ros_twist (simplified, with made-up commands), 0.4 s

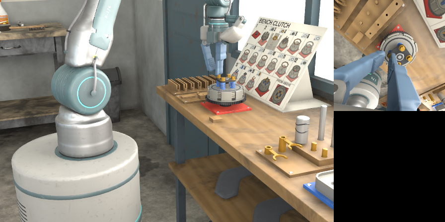R 531 72 118, -2 -1 -100, 35 -94 1, 13. Base. Camera -291 -1059 437, 46 83 -31, 87 -49 -3

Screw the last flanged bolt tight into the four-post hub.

twist: {linear: {x: -0.003, y: -0.003, z: 0.014}, angular: {x: 0.01, y: -0.01, z: 0.79}}
gripper: {position: 0.013}
cmd_vel: {linear: {x: 0.000, y: 0.000}, angular: {z: 0.000}}
